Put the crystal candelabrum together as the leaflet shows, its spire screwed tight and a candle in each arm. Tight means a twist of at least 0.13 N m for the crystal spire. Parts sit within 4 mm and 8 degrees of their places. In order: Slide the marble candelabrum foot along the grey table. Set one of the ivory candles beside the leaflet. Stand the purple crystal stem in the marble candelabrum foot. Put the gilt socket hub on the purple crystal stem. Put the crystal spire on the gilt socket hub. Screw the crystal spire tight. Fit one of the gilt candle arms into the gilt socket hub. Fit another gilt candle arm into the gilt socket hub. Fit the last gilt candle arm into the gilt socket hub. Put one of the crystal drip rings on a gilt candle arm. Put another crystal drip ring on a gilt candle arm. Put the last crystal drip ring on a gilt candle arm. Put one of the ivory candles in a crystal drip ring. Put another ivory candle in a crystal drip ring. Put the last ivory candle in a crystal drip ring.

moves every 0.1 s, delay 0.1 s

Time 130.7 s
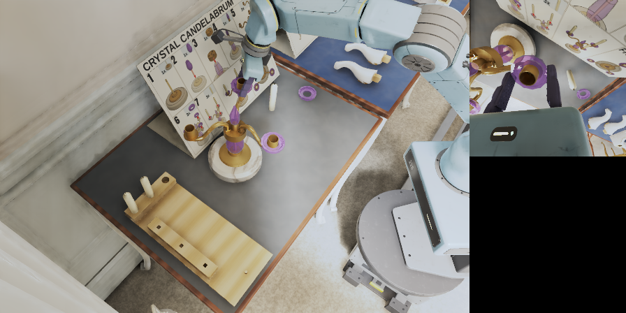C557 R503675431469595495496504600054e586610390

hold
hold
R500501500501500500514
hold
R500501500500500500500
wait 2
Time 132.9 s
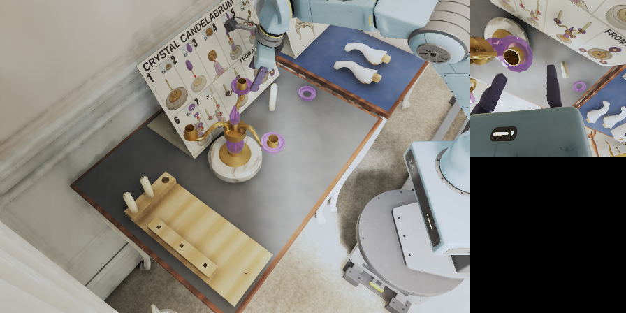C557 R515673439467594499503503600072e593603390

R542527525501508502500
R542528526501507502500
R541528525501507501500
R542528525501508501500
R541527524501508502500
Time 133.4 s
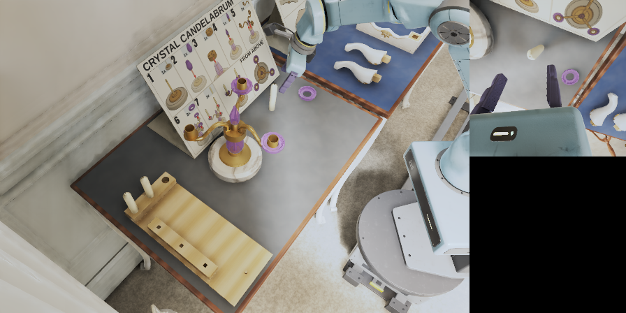C557 R536687451464593505516501599072e599599394

R541527525501507502500e511495524
R539526524501507501500
R534523521501506501500
R526517515501505501500
R518511510500504501500
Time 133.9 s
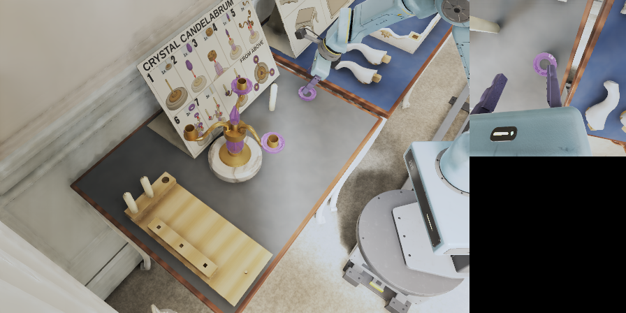C557 R556701463462592511529500596072e605597406

R511507506
R506505504
R503503502
hold
hold
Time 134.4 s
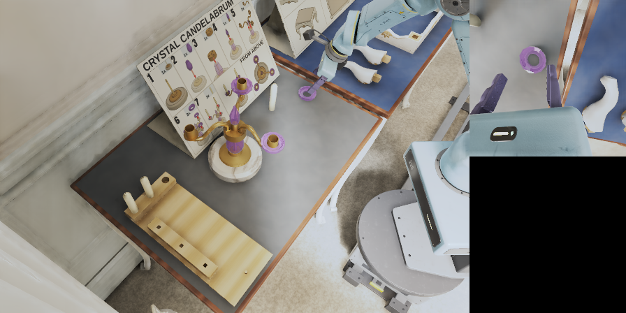C557 R561704465462592512531500595072e606597411

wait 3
R498507500500501500500
R497515500
R496520500
R497520500
R497519499
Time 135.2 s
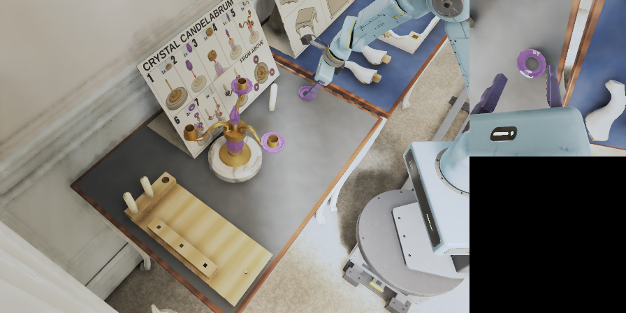C557 R560711465462592513532500595072e602601414

R497516499
R498512499
R498507499
R499503498
hold
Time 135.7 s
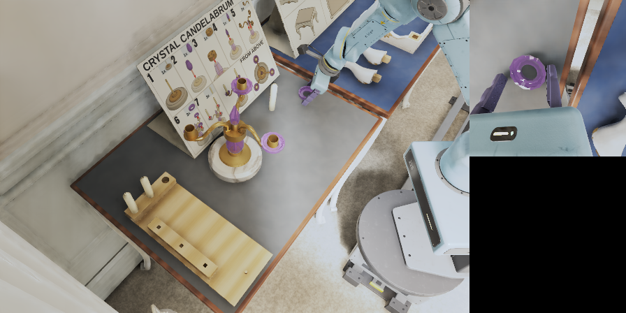C557 R558717465462592513532500595072e599604417

hold
R500500500500500500460
R500500500500500500460
R500500500500500500460
R500500500500500500460
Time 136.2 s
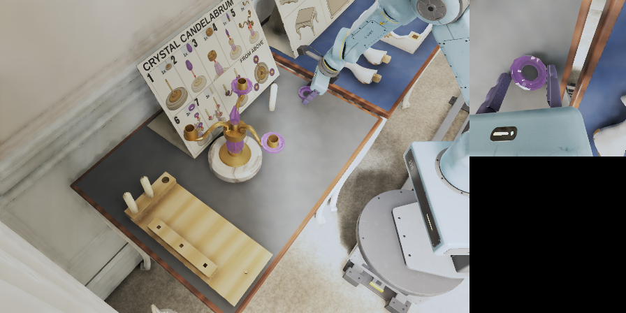C557 R558718465462592513532500595056e599604417

R500500500500500500490
R500500500500500500490
R500500500500500500490
hold
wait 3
R500489500
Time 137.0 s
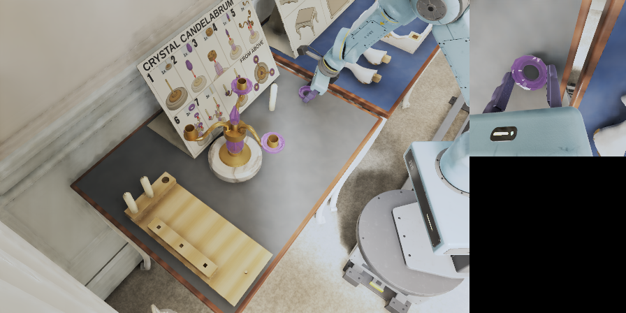C557 R558718465462592513532500595055e599604417

R500477500
R500463500
R500451501
R500443500
R499441499
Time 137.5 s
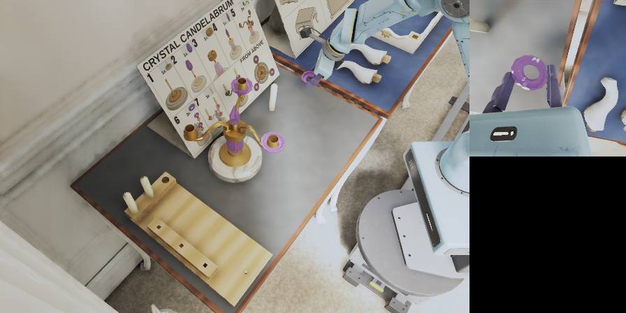C557 R558696465462592513532500595055e608594406

R497440498
R493441494
R482449485500498499500
R470457476500496499500
R460471468500496499500
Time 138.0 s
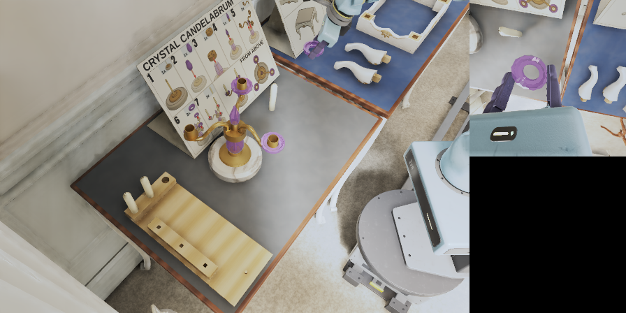C557 R553668460462592512530500595055e617588396

R456483464500495500500
R454490462501495500500
R453491461500495500500
R453492460500495499500
R453493460500495499500
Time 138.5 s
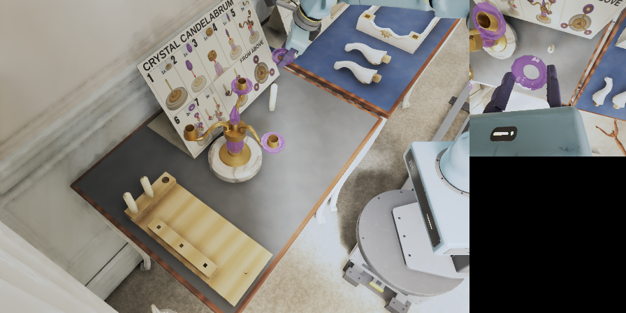C557 R525659438463593508521500598055e607593385

R453493460500495500500
R454493462500495500500
R454493462500495500500
R454493462500495500500
R456493463500495500500
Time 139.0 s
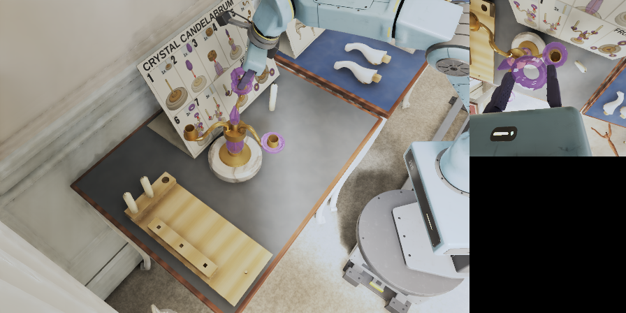C557 R499655417463593505512499599055e592605379

R458493465500496500500
R465496471500496500500
R473500478500496500500
R476501482500497501500
R477501482500497501500
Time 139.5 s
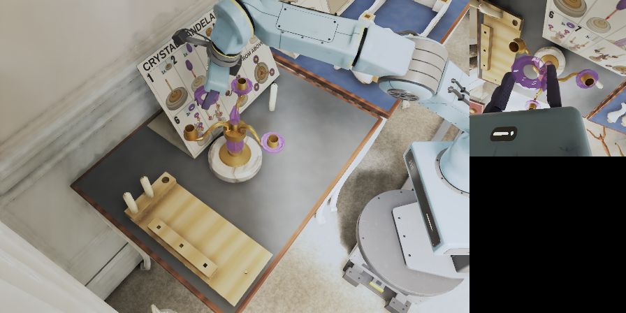C557 R481654402464593503505499600055e577622381

R478510482500497500500
R480522483500497500500
R485526487500497500500
R493520494
R498512499
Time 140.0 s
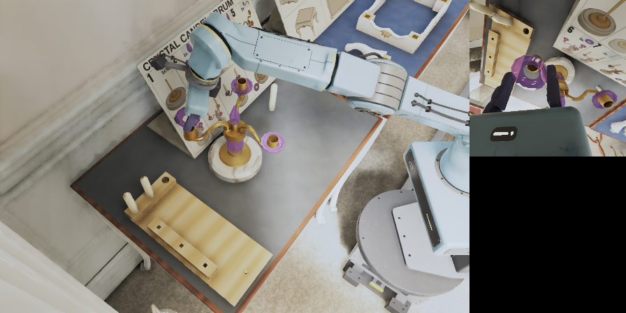C557 R472663395464593501500499600055e569635384

R500507500
R500503500
hold
hold
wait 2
R501504498
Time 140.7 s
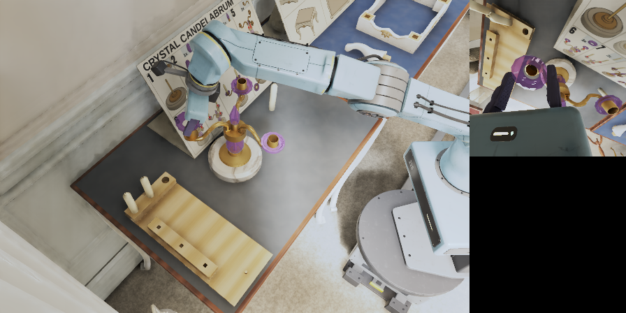C557 R472665395464593501500499600055e570635383

R502509497499500500500
R502509497
R501508500
R500509500
R500511500
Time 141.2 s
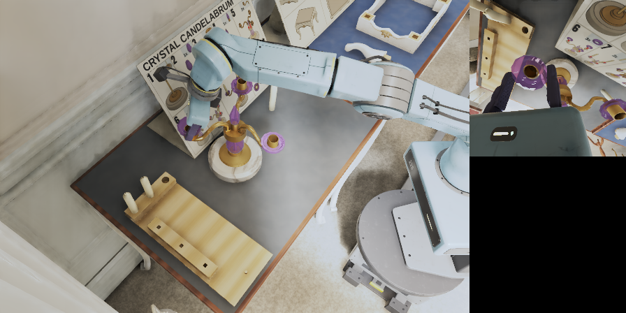C557 R473670394464593500500500600055e571633379

R501512500
R501511500
R500507500
R500503500
hold
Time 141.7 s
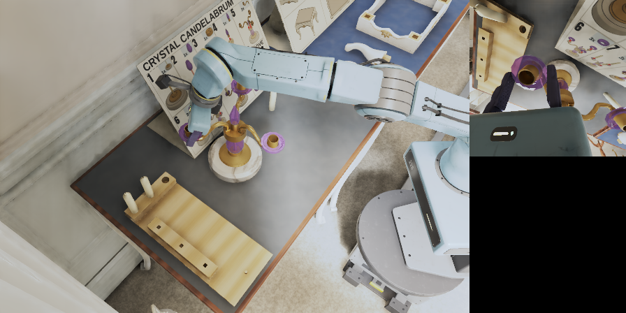C557 R473674394464593500500500600055e571632378

hold
hold
R500501500500500500514
hold
hold
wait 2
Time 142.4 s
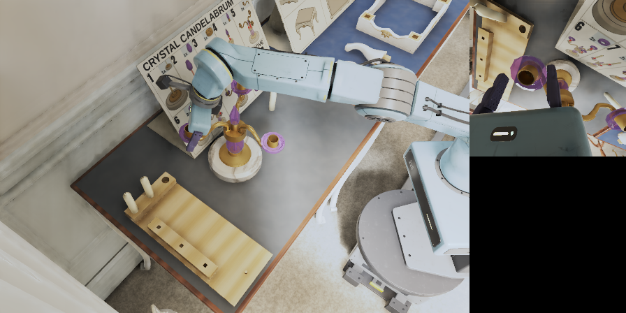C557 R473675394464593500500500600069e571632378

hold
R500500501
R500500502
R500500503
hold
hold
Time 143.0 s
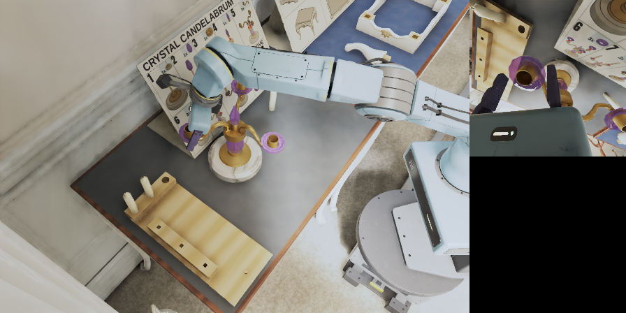C557 R473675395464593500500500600069e571632378

hold
R500491500
R499483499
R495480496500501504500
R488485490501502509467
R476496477501504516500e503501478
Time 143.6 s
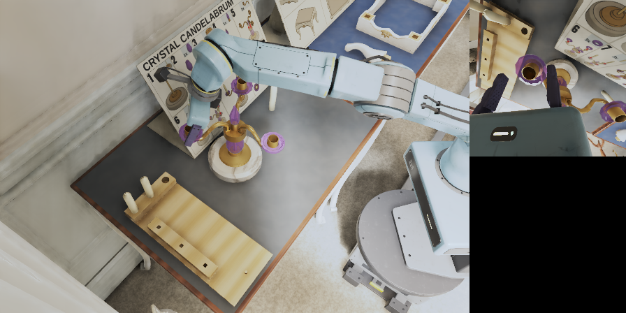C557 R471668394460592501501499600069e572631378

R465508468501505522500e501509467
R461516464502506525500e499516461
R463517466502506525500e499522463
R468519469501506524500
R474523476501505521500
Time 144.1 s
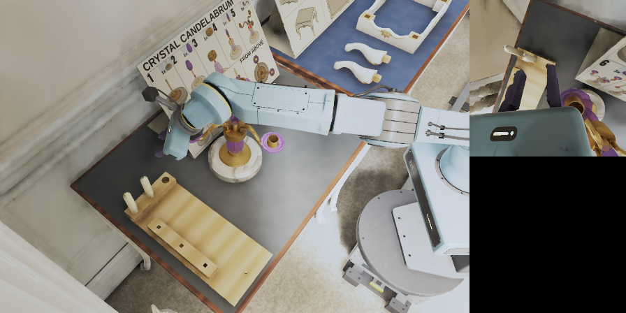C557 R454672378430571508510499599036e571638364

R482525484501503514500
R489527490501501507500e496524488
R495521495500500504500e497517491
R498514497500500502500e499509495
R499507500
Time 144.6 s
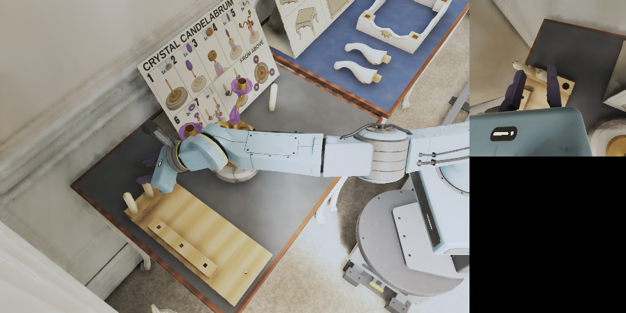C557 R445686370417554513515500599036e569651354

R500504500
R500502500
hold
R500501500
hold
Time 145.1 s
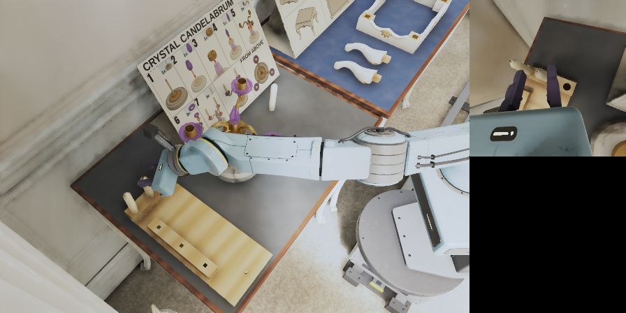C557 R445687370416553513515500599036e569652354

hold
hold
R497509499
R494518498
R492522498
R492520499e494526503
